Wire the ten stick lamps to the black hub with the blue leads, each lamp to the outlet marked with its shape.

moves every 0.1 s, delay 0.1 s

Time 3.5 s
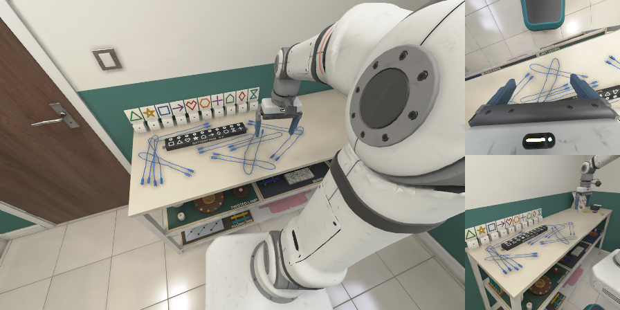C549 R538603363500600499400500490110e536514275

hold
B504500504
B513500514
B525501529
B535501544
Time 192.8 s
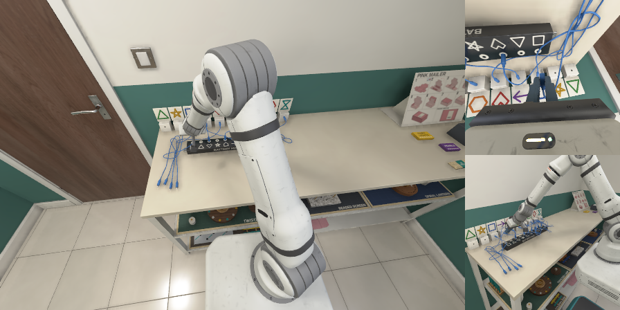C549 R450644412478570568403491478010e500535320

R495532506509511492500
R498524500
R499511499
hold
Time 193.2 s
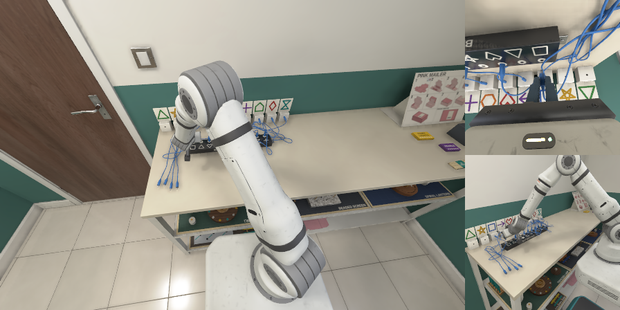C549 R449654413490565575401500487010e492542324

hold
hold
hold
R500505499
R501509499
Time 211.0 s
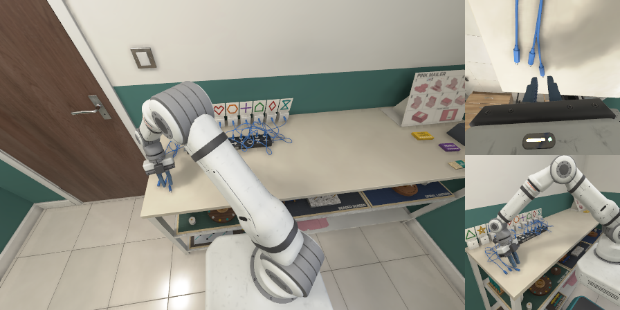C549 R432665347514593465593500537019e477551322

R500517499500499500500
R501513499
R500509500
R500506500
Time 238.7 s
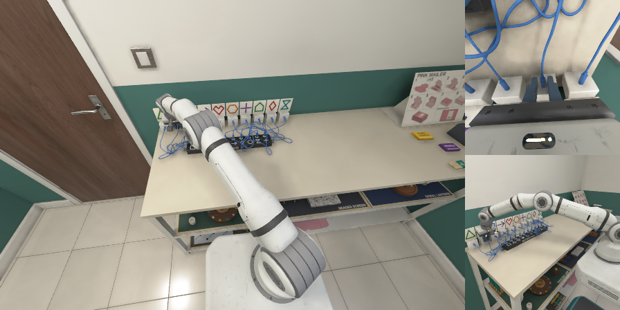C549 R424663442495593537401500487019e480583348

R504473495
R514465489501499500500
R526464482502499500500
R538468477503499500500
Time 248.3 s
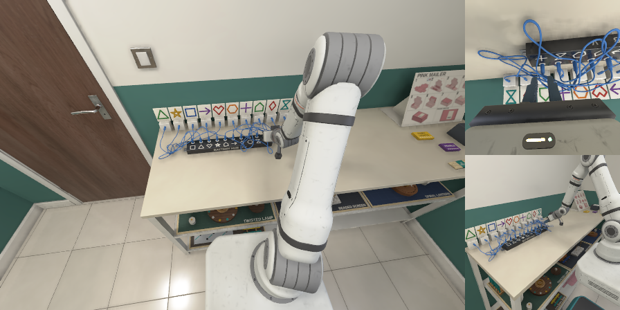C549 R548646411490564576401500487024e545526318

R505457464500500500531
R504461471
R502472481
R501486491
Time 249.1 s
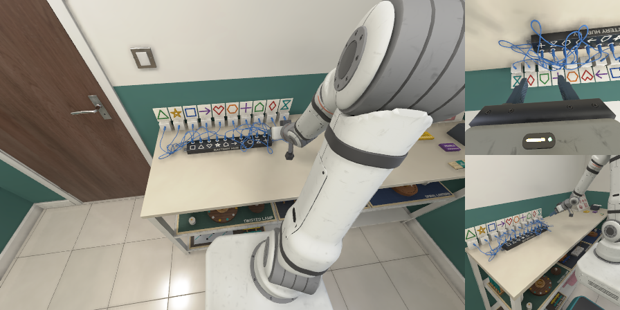C549 R550628396490564576401500487060e542517295

hold
R500501501
hold
hold
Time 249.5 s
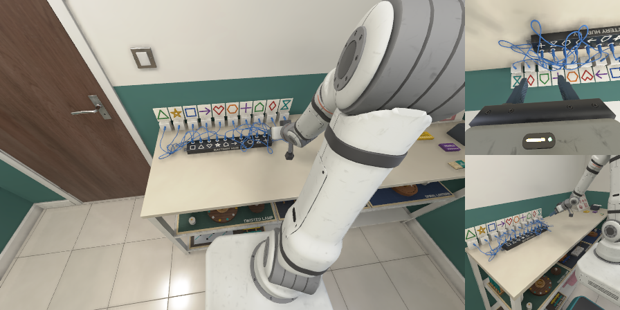C549 R550628396490564576401500487060e542517296

hold
hold
hold
hold
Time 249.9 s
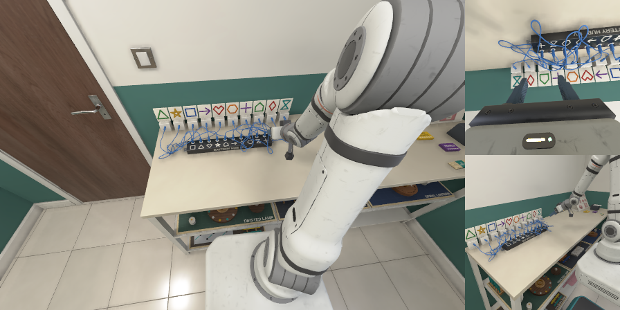C549 R550628396490564576401500487060e542517296

hold
hold
hold
hold
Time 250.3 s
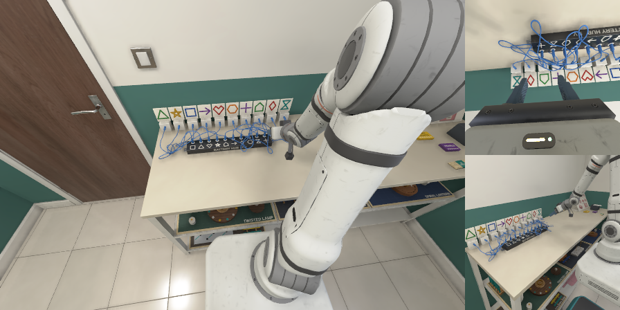C549 R550628396490564576401500487060e542517296

done
